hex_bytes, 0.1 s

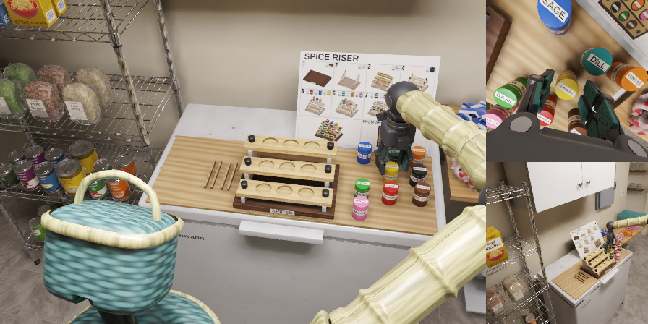R 349 996 1018, 0 100 -1, 99 0 13, 55. Camera 1077, -6 68 73, 100 8 0

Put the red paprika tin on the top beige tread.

80280082580080080081E
